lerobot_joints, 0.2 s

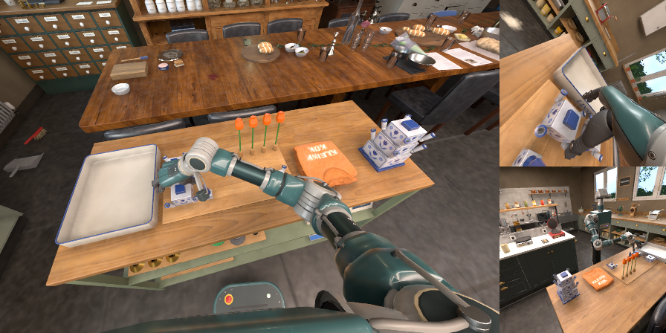R joints 47 8 -65 94 55 -62 -38, 459 219 98, 30 13 -94, -20 98 8, 96, tips 15 -12 123, 23 105 125, 6 106 125, -9 40 70, -22 39 62. Torso joints 770. Base. Camera 127 -6 642, 59 -4 -81, -7 -100 0
{"j1.pos": 47.1, "j2.pos": 8.0, "j3.pos": -65.0, "j4.pos": 94.2, "j5.pos": 55.0, "j6.pos": -61.7, "j7.pos": -38.0, "grip.pos": 100, "thumb_x.pos": 14.8, "thumb_y.pos": -12.2, "thumb_z.pos": 123.0, "index_x.pos": 23.2, "index_y.pos": 105.0, "index_z.pos": 124.6, "middle_x.pos": 6.2, "middle_y.pos": 106.4, "middle_z.pos": 125.4, "ring_x.pos": -9.3, "ring_y.pos": 39.8, "ring_z.pos": 70.2, "little_x.pos": -21.6, "little_y.pos": 39.2, "little_z.pos": 62.2, "t1.pos": 770.1, "forward.pos": 0.0, "left.pos": 0.0, "turn_left.pos": 0.0}

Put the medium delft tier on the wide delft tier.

{"j1.pos": 46.6, "j2.pos": 7.9, "j3.pos": -65.3, "j4.pos": 93.6, "j5.pos": 54.8, "j6.pos": -61.0, "j7.pos": -38.5, "grip.pos": 96, "thumb_x.pos": 14.8, "thumb_y.pos": -8.2, "thumb_z.pos": 124.0, "index_x.pos": 24.2, "index_y.pos": 100.0, "index_z.pos": 125.6, "middle_x.pos": 6.2, "middle_y.pos": 101.4, "middle_z.pos": 125.4, "ring_x.pos": -9.7, "ring_y.pos": 40.3, "ring_z.pos": 66.6, "little_x.pos": -21.2, "little_y.pos": 38.6, "little_z.pos": 60.2, "t1.pos": 770.1, "forward.pos": 0.1, "left.pos": -0.2, "turn_left.pos": 0.0}
